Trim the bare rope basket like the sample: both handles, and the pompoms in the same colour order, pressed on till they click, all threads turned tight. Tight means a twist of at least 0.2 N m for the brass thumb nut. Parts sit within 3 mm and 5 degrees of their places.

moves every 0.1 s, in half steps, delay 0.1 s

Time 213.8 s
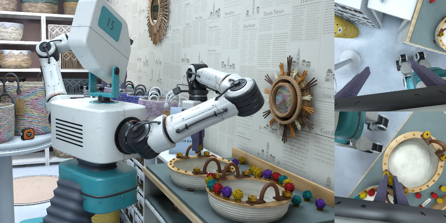C508 R522581560502600500559499581015e551524492 L440533655500600500570500429128e375496634

R475550501
R493536501
R500516500
hold
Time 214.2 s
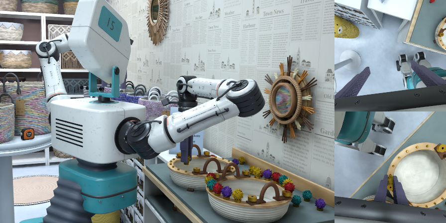C508 R517590560500600500555500583015e552526493 L440533655500600500570500429128e375496634

hold
R497512501
R497524501
R500526500
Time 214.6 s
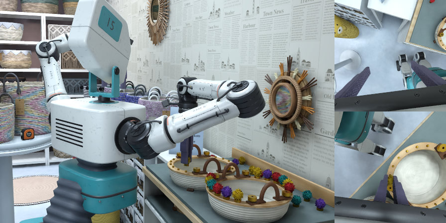C508 R517592560500600500555500583015e553527494 L440533655500600500570500429128e375496634

R500520500
R500518500
R500520500
R500526500
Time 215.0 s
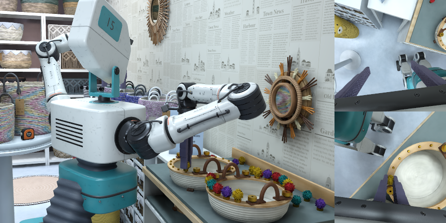C508 R517595560500600500555500583017e553528494 L440533655500600500570500429128e375496634

R500530500
hold
hold
R500514500
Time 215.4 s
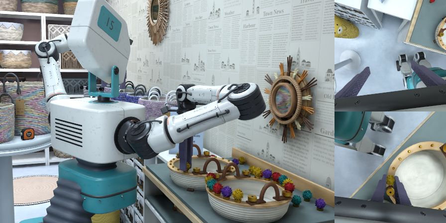C508 R517596560501600500555500583023e554528494 L440533655500600500570500429128e375496634

R500508500
R500502500
R500498500
hold
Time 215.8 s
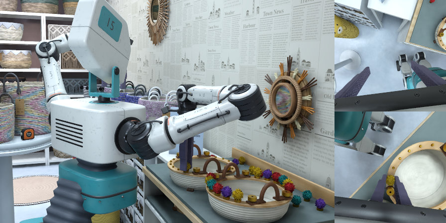C508 R517596560500600500555500583024e554528494 L440533655500600500570500429128e375496634

hold
R499498502500498500516
hold
hold
hold
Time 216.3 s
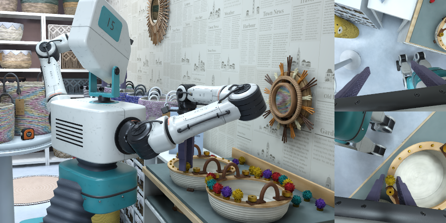C508 R517596560500600500555500584041e554528495 L440533655500600500570500429128e375496634

R504484497
R510454494e489486486
R530434488500484500500e487492471
R561428476500456500500
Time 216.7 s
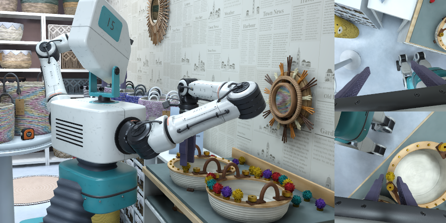C508 R521587559500600500550500586041e552527491 L440533656500600500570500429128e375496634

R583438467500434500500
R593458465498422499500
R593478465498414499500
R587488467498412499500
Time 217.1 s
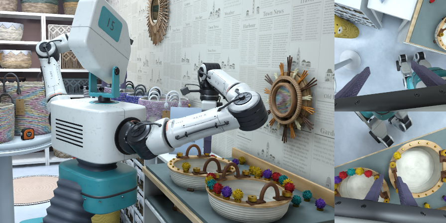C508 R540577552499600500495499600041e552535482 L440533656500600500570500429128e375496634

R583496467499414497500e497526474
R579500470499414497500e496520476
R577504471499414497500
R576508473499414497500
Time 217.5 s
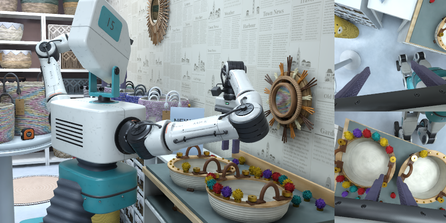C508 R557576545499600500435499576041e552541477 L440533655500600500570500429128e375496634

R574508472499414497500
R571508473501414498500
R570512474501412498500
R570514474499412497500
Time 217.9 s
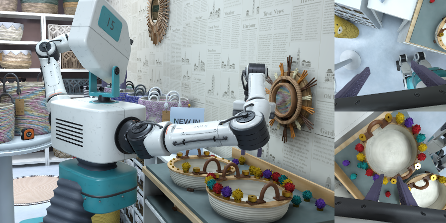C508 R574578539499600500402499520041e552545475 L440533655500600500570500429128e375496634

R571514473499414497500e499504497
R571516473501414498500
R573518473501412498500
R576522473498412499500
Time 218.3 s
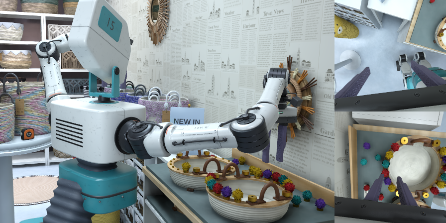C508 R590582533499600501410500456041e552546476 L440533655500600500570500429128e375496634

R578524472499414497500
R581528471501414498500
R585536468501414498500e508496520
R592544467499414497500
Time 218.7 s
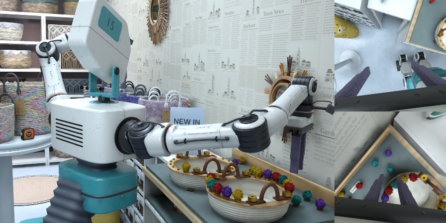C508 R608589526499600501456500410041e554546480 L440533655500600500570500429128e375496634

R581546471499428497500
R556548481499450497500
R532536489499470497500
R512516497
